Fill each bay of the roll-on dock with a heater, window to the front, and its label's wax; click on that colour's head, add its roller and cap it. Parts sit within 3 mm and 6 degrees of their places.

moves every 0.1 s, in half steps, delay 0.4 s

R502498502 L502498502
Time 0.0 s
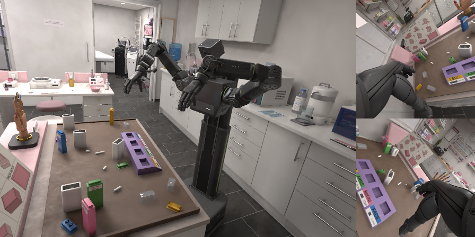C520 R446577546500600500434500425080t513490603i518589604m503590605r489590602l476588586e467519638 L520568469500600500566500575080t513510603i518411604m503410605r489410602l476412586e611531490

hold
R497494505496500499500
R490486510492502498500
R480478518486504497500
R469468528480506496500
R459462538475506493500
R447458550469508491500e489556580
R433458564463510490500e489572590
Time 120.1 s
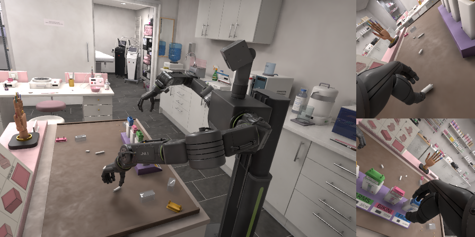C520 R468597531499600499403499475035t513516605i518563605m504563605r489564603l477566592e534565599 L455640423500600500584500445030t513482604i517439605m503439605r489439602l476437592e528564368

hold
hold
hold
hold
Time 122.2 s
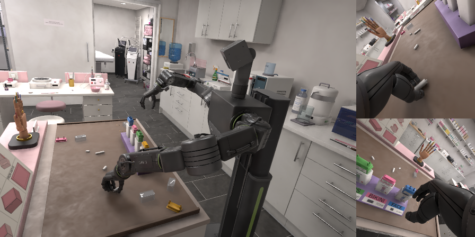C520 R468597539500600500402500481035t513516605i518563605m504563605r489564603l477566592e539570601 L455648422500600500583500444018t513476604i517445606m503446605r489446602l477444592e527569369

L504500499t500501500i500509499m500501500r500505500l500505500
L507490508500494500500t500496499i500504499m500502499r501506500l500505500
L508472522500488500500t501490497i500505497m501503498
L510444549500478500500t502484495i500505497m501504498e491462514
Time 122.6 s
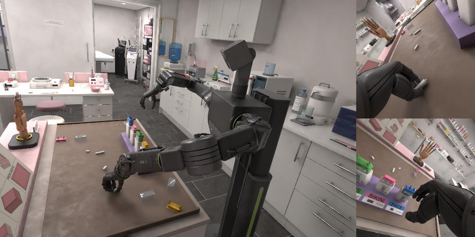C520 R468597540500600500402500481035t513516605i518563605m504563605r489564603l477566592e539570601 L455648422500600500583500444010t512473605i517449606m503452606r489452602l477450592e527569369

L513420572500470500500t502484495i500506497r500501500
L517406592500462500500i499508497m500505498l500501500
L518400598500458500500
L518398600500456500500
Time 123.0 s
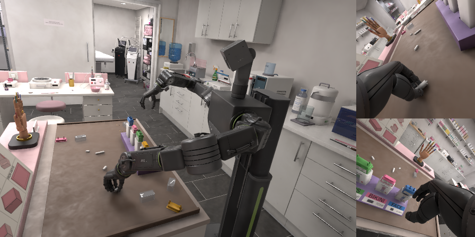C520 R468597539501600500402500481035t513516605i518563605m504563605r489564603l477566592e539570601 L456646424500600500585500447007t512473605i518452606m503453606r490458602l477456592e526566370

L518398600502456500500e463442568
L518400600502456500500
L518400600500456500500
L520400600500456500500
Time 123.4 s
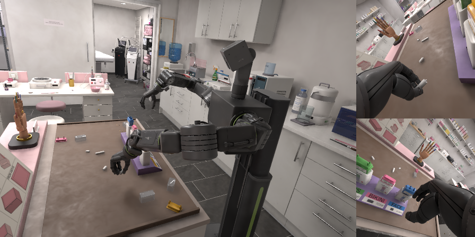C520 R468597539500600500402500481035t513516605i518563605m504563605r489564603l477566592e539570601 L458631439500600500594500466006t513471604i517452606m503453606r490459602l476457592e522559376

L520404600500456500500e477426610
L520422598500458500500e485424621
L520448598500458502500e490432633
L520486598500458502500e488462634
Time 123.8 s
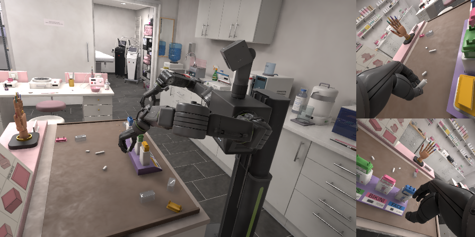C520 R468597539501600500402500481035t513516605i518563605m504563605r489564603l477566592e539570601 L460614456500600500600500491006t513471604i517452606m503453606r490459602l476457592e516548390

L519516596500458502500e477504626
L515532583500464500500e472536604
L513532566502470500500e479538581
R503498496 L510520539
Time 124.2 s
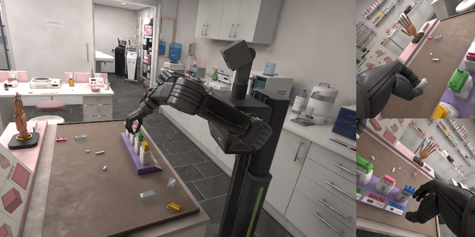C520 R468597540501600500402500481035t513516605i518563605m504563605r489564603l477566592e539570601 L463602473500600500599500516006t513471604i517452606m503453606r490459602l476458592e514537411

L506510518
hold
L502500498500498500500
L502498498
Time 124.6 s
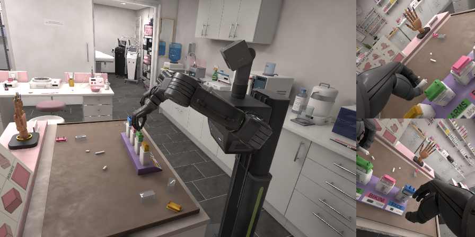C520 R468597540501600500402500481035t513516605i518563605m504563605r489564603l477566592e538570601 L465606485500600500594500534006t513471604i517452606m503453606r490459602l476458592e511541424

hold
hold
hold
L502500498494502499500
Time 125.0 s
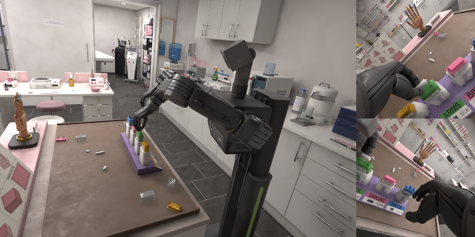C520 R468597539500600500402500481035t513516605i518563605m504563605r489564603l477566592e538570601 L466607488500600500592500538006t513471604i517452606m503453606r490459602l476458592e510542427

L502502500487506493500e506490528
L502504500478508489500e511484545
L504502503472510486500e515482556
L504504501476508489500e512488550
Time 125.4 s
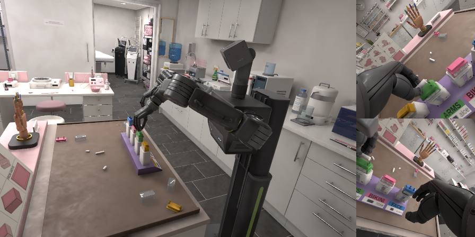C520 R468597539500600500402500481035t513516605i518563605m504563605r489564603l477566592e538570601 L466607488500600499592500539006t513471604i517452606m503453606r490459602l476458592e510542427

L504506501485506493500
L503508496i500508498m500506497
L503506496
L500504500
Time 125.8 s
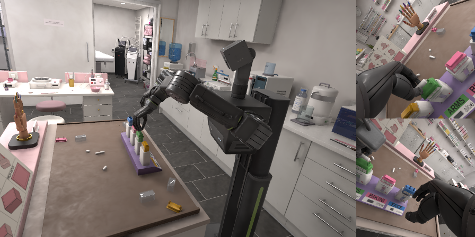C520 R468597540500600500402500481035t513516605i518563605m504563605r489564603l477566592e538570601 L466608488507599486594499534006t513471604i517452606m503453606r490459602l476458592e512539435

L499502506
L499500506504500503500
L502500502509500504500
L503502496515500507500e493504474
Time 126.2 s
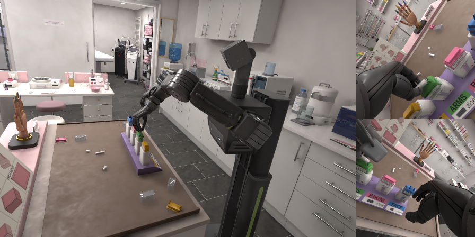C520 R468597539500600500402500481035t513516605i518563605m504563605r489564603l477566592e538570601 L466609488508598483594498533006t513471604i518452606m503453606r490459602l476458592e513539436

L506504493519500508500
L506504493519500508500e489514463
L505504495e490518471
L505504495e488524481
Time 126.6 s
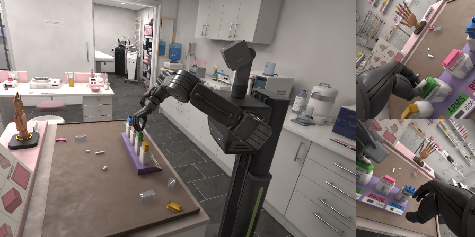C520 R468597540500600500402500481035t513516605i518563605m504563605r489564603l477566592e538570601 L466610489506599487594499533006t513471604i518452606m503453606r490459602l476458592e512540435

L503506496e488524489
L503506496e491520494
L503506496
L503504496
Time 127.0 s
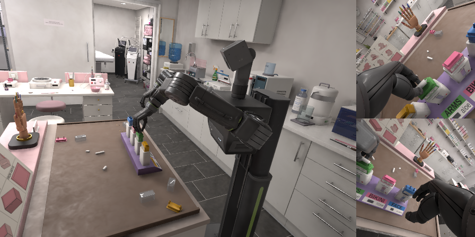C520 R468597539500600500402500481035t513516605i518563605m504563605r489564603l477566592e538570601 L466611488503600495594499533006t513471604i518452606m503453606r490459602l476458592e511542430

hold
hold
L502498498t500490497i500506498m501504498
Lt500496499i500502499m500501499
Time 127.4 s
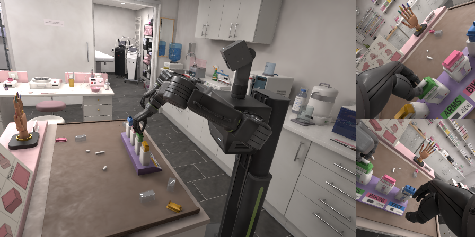C520 R468597539500600500402500481035t513516605i518563605m504563605r489564603l477566592e538570601 L466612488503600495594499533006t513471604i518452606m503453606r490459602l476458592e510544428

L502496498t500501500i500499500m500499500r500499500l500499500
Lt500501500i500499500m500499500r500498500l500498500
Lt500502500i500498500m500498500r500497500l500497500
L502494498t500502500i500498500m500498500r500497500l500497500
L503474495t500505500i500493500m500493500r500493500l500494500
R503498496 L503450484500504502500t500506500i500492500m500492500r500490500l500487500
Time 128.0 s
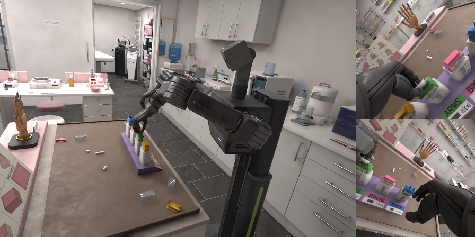C520 R468597539500600500402500481035t513516605i518563605m504563605r489564603l477566592e538570601 L466612488503600495594499533008t513472605i518451606m503452606r490459602l476457592e510544428

R507498487500498500500 L503426456502514502500t500504500i500494499l500490500e520452445
R512498474500494500500 L502418421502526500500r500490500l500493500e536436407
R522498445500490500500 L503434388504536501500r500494500l501495500
R531498419500484500500 L503462370504544501500
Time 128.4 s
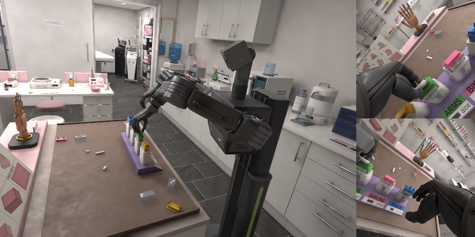C520 R468597539500600500402500481035t513516605i518563605m504563605r489564603l477566592e538570601 L466611488503600495594499533014t512475605i518448606m503449606r490455602l476454592e510544428

R538498400502480500500e456444478 L503484362504546501500
R539500394500478500500e451430469 L501496361502548500500l500499500
R539498392500478500500e445426462 L501498361502546500500
R541498392500478500500e440428455 L503500362502548500500
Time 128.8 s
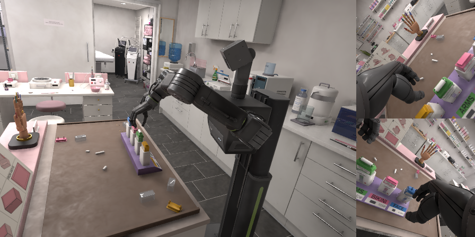C520 R470597534500600500403500477035t513516605i518563605m504563605r489564603l477566592e535567599 L466598475501600496598500518024t513479605i518442605m503442606r490443602l477442592e516534408

R544498391500478502500e436428444 L503500362504546499500i500501500
R542500390498478500500e436428435 L502500364504546499500
R542500390498478500500 L501500378504540499500
R542498390498478500500 L501498400502534500500
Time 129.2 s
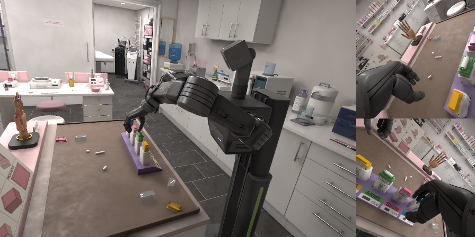C520 R475597519500600500406500467035t513516605i518563605m504563605r489564603l477566592e529558596 L465597455500600497600500494024t513479605i518442605m503442606r490442602l477440592e523537388

R542498390498478500500 L501498437500522500500
R541498392498478500500e441446402 L502498470
R541500392498478500500e446448399
R541500392498478500500e453454394
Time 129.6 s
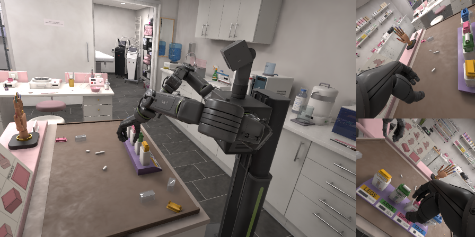C520 R483597499500600501411500454035t513516605i518563605m504563605r489564603l477566592e516543582 L465597430500600500594500466024t512479605i518443605m503442606r490442602l477440592e539547365

R541500392498478500500
R542504390498478502500
R539520392498478502500
R539540392498478502500e457500376
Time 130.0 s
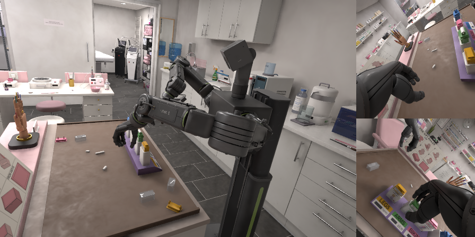C520 R489597480500600501418500443035t513516605i518563605m504563605r489564603l477566592e506534565 L465597424500600500591500459024t512479605i518443605m503442606r490442602l477440592e541549362

R539560392498478500500
R539572392498478500500
R541578392498478500500
R541580392498478502500e470554369
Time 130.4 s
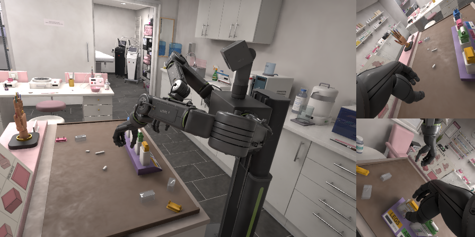C520 R496599462500600501426500433035t513516605i518563605m504563605r489564603l477566592e499531546 L465597424500600500591500459024t512479605i518443605m503442606r490442602l477440592e541549363

R541582392498478502500e480558371
R539582392498478502500e490564375
R539582392498478500500e491586388
R539580392498478502500e488616403
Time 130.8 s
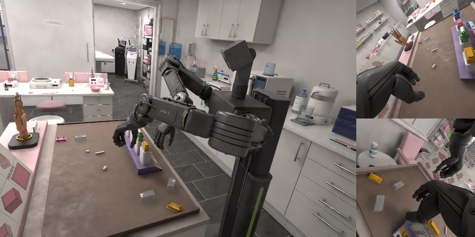C520 R502611444500600501435501424035t513516605i518563605m504563605r489564603l477566592e493537524 L465597424500600500591500459024t512479605i518443605m503442606r490442602l477440592e541549363

R539580394498478502500e489644418
R538574398498478502500e499650426
R531560412498482502500e508630440
R525542432498486502500e513602458 L502498502e498504500
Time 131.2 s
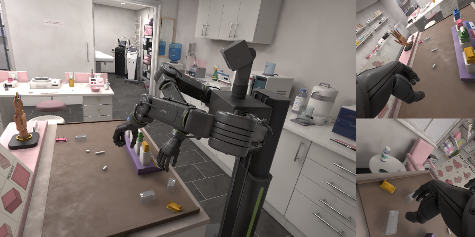C520 R509625425500600501445501417035t513516605i518563605m504563605r489564603l477566592e491549504 L466597424500600500591500459024t512479605i518443605m503442606r490442602l477440592e541549363

R513522458e509564477 Le500498500
hold
hold
R500500502
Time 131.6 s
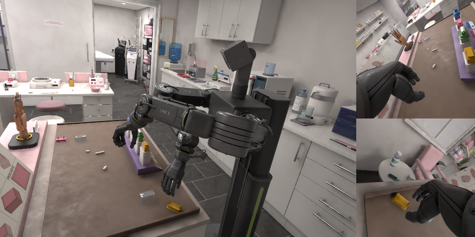C520 R515636409500600501455501411035t513516605i518563605m504563605r489564603l477566592e492571493 L465597424500600500591500459024t512479605i518443605m503442606r490442602l477440592e541549363

hold
hold
hold
hold
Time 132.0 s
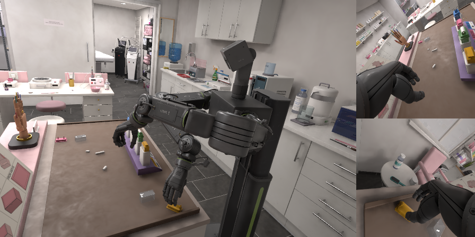C520 R516638405500600500458500409035t513516605i518563605m504563605r489564603l477566592e492575491 L465597424500600500591500459024t512479605i518443605m503442606r490442602l477440592e541548363

R499500506 L501498504
hold
hold
L503500505
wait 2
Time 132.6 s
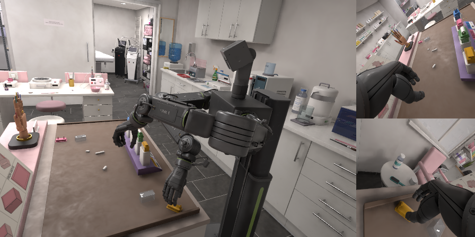C520 R516639405499600500457500410035t513516605i518563605m504563605r489564603l477566592e492575491 L465597424500600500591500459024t512479605i518443605m503442606r490442602l477440592e541548363

L502498502
R502504502
R501514504500500498500e499520504
R501528504e498540510
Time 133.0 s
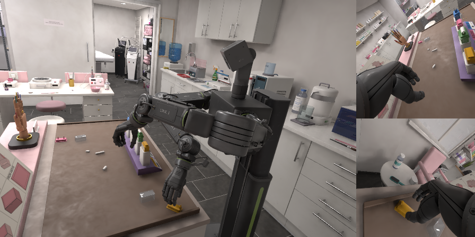C520 R516639405499600500457500410035t513516605i518563605m504563605r489564603l477566592e492575492 L465597425500600500591500459024t512479605i518443605m503442606r490442602l477440592e541548363

R501540506e499560512
R501542504t500506500i500495500m500494500r500494500l500496500e504568509
R501534504i500490500m500490500l500490500e504556509
R502522502t500506500i500495500m500495500r500494500e505540505
Rt500505500i500495500m500495500r500494500l500496500e504522503
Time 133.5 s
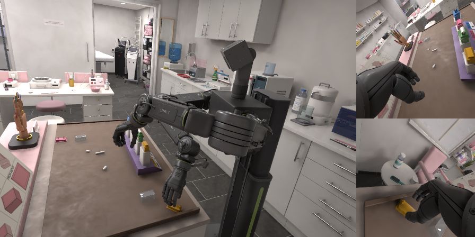C520 R516642405500600500457500410035t513516605i518563605m504563605r489564603l477566592e492580493 L465597424500600500591500459024t512479605i518443605m503442606r490442602l477440592e541548363

Rt500501500i500499500m500499500l500498500
Rt501509498i500495499m500497499r500493500l500495500
Rt501517494i499491497m500496498
Rt502522492i499489496m500494498r500496498e502512502
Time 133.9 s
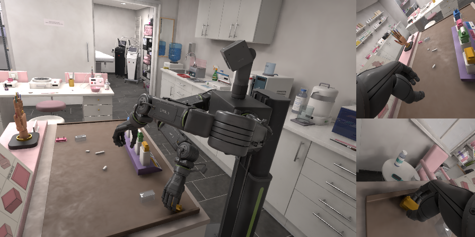C520 R516647406500600500457500410022t513521605i518556605m504556605r489558603l477557592e493588494 L465597425500600500591500459024t512479605i518443605m503442606r490442602l477440592e541548363

R498490510498502500500i499489496r501495498e498516512
R489476522498506500500t501521493i500487497m500493498l500499500e492520527
R475454542500512500500i500487496r501497499e487522544
R462436564500518500500t500520493r500497499e473488562
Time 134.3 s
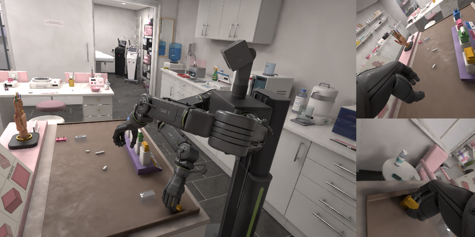C520 R516648406500600500457500410018t513524604i517555605m503555605r489553603l477552592e493589494 L465597424500600500591500459024t512479605i518443605m503442606r490442602l477440592e541548363

R452422580500522500500e463434568
R445414588500526502500e460394575
R444410592500526502500e467382579
R443410594500526500500e478382585
